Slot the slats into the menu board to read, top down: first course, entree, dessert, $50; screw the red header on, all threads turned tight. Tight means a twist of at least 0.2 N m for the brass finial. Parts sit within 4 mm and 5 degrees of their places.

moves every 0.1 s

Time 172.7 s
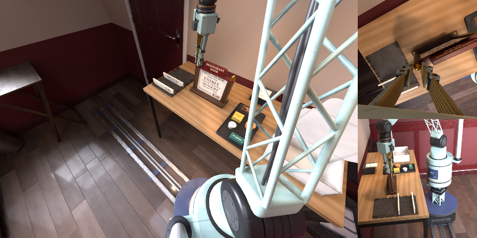C553 R528600439500600500523500403023e537460335

R500499500500501500500
hold
hold
hold
R500499500500517500500
R500499500500534500500
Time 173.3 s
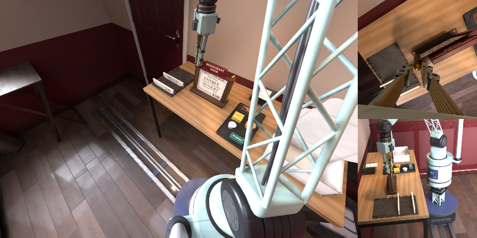C553 R528600439500600500514500401023e538460335

R500499500500541500500
R500499500500541500500
R500500500500542500500
R500500500500542500500
R500500500500538500500
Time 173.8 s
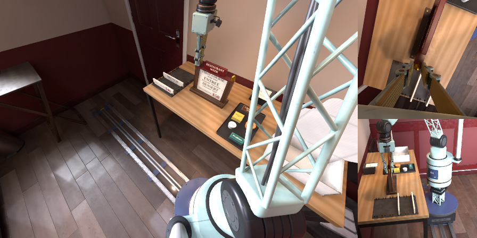C553 R528600439500600500442500419025e537460335

R500500500500523500500
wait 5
R500501500
hold
hold
R500501500500517500500
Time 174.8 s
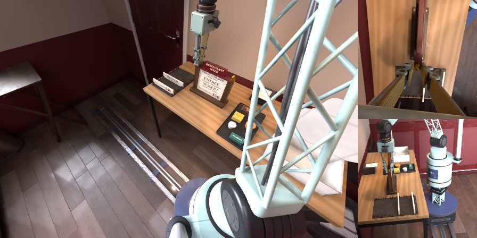C553 R528600439500600500426500433024e537460335

R500501500500534500500
R500501500500530500504
R500501500500514500500
hold
hold
hold
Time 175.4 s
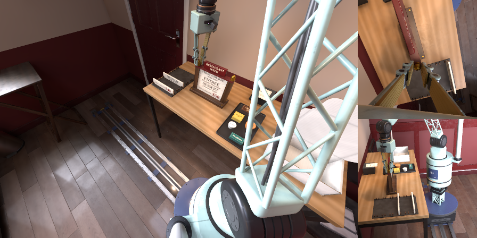C553 R528600439500600500408500461025e537460335

hold
R500500500500500500511
hold
R500500500
hold
R500497500
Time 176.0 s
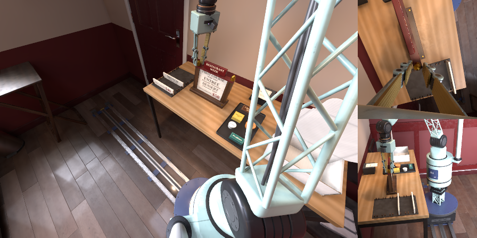C553 R528600439500600500408500461036e537460335

R500489500
R500479500500499500500
R500469499500497500500
R503463498500493500500
R511460491500485500500
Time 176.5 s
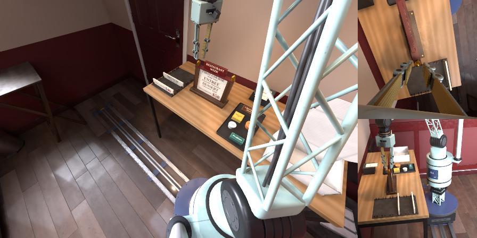C553 R528587439500600501410500456036e538457330

R521465481500478500500
R534480469499475500500
R543496462499475500500
R547504459499475500500
R547503458499475499500
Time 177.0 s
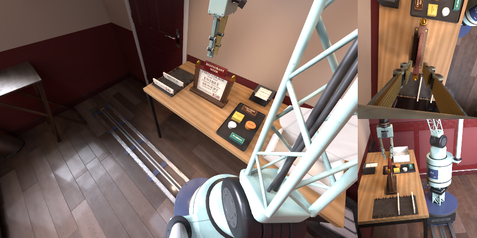C553 R546579423499600501437500422036e546448313

R547503458499474499500
R547503459499474498500
R547504458498475498500
R542509463498476498500
R529524475498478498500
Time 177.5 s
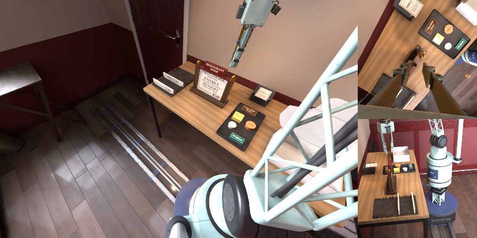C553 R570581402498600502479501402036e553443297

R514535488499482498500
R504537497498490498500
R501530499498496498500
R500524500
R500518500
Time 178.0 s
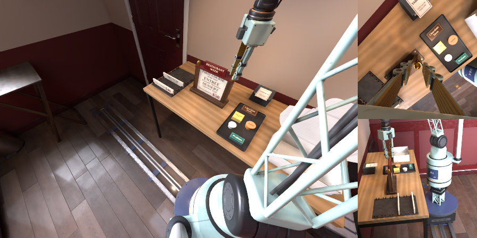C553 R573597398499600500497500400036e555445303

R500510499
hold
hold
hold
R500500500501500500483
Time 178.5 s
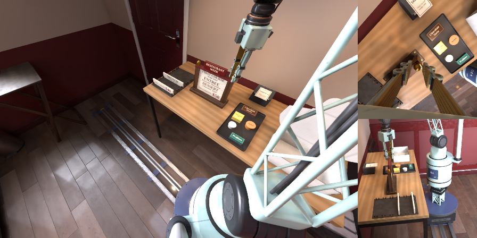C553 R573600398500600500496500400036e555446305

hold
R500500500500500500500
hold
hold
hold
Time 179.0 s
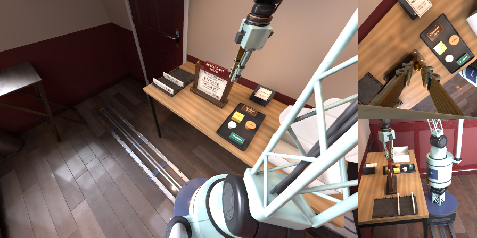C553 R573600398500600500496500400025e555446304

R500500501500505500493
R500500501500520500500
R500500501500535500500
R500500501500541500500
R500500501500542500500
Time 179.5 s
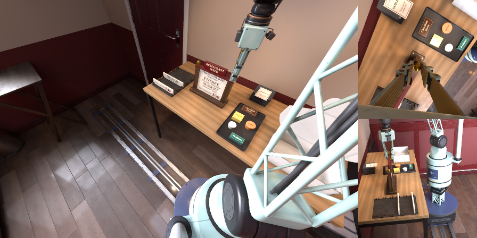C553 R573600398500600500457500410025e555446305

R500500501501542500500
R500500501501541500500
R500500501501542500500
R501500501500543500500
R501500501500540500500
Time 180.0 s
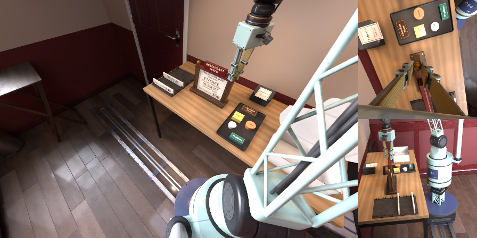C553 R573600398500600500406500465026e555446304

R501500501500525500492
hold
R501500500500501500500
hold
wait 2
R501500500500499500510
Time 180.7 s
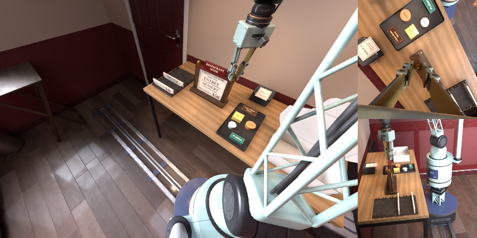C553 R573600398499600500401500487024e556446304

hold
hold
hold
R500495500
R500486500
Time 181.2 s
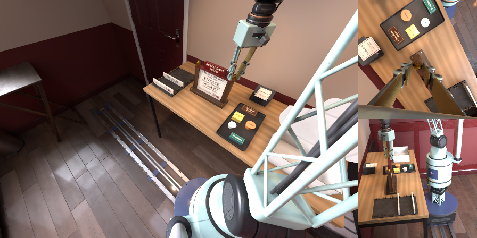C553 R573599398499600500401500486034e555446304

R499474499
R498463497
R494457493
R489457488
R487465486
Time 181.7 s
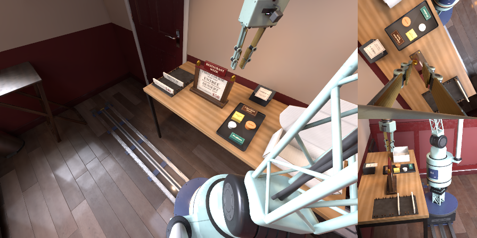C553 R570578395500600501401500486034e553442292

R488476487
R492488492
R496496497
R499500499
hold
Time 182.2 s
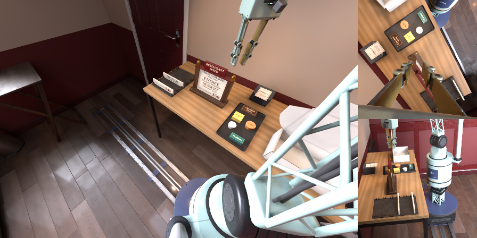C553 R567574392500600501401500486034e551440285

hold
hold
hold
hold
hold
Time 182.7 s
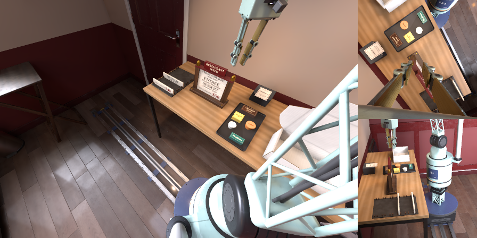C553 R567574392499600500401500486034e551440285

hold
hold
hold
hold
hold
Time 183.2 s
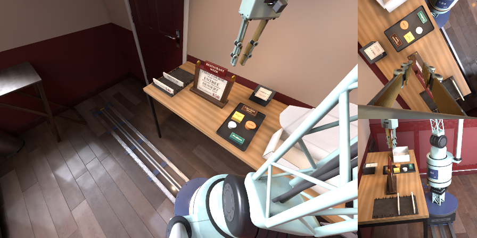C553 R567574392499600500401500486034e551440285

done
